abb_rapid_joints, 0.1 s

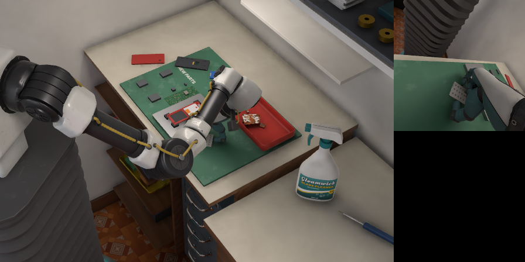R joints 16 41 80 77 -107 -98, 374 -406 894, 0 1 -100, -18 98 1, 28, tips 16 17 107, 16 77 107, 7 44 74, -10 40 66, -21 39 60. Torso joints 442. Base. Camera -716 -800 2172, 64 25 -73, 35 -94 -1
MoveAbsJ [16.2,41.5,80.2,77.2,-106.9,-98.2], vmax, fine, tool0;
g_MoveTo 28.3;
Set_thumb [16.2,16.9,106.6];
Set_index [16.1,76.8,107.4];
Set_middle [6.7,43.6,73.9];
Set_ring [-10.0,40.2,66.1];
Set_little [-21.5,39.2,59.5];
Set_torso [442.1];
Set_base [0.0,0.0,0.0];

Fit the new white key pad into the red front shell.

MoveAbsJ [16.2,41.2,80.0,76.9,-106.8,-98.4], vmax, fine, tool0;
Set_thumb [16.1,16.6,106.5];
Set_index [15.7,77.5,107.7];
Set_middle [6.7,43.6,74.0];
Set_ring [-10.0,40.3,66.3];
Set_little [-21.3,39.2,59.4];
Set_base [-0.1,-0.1,0.0];
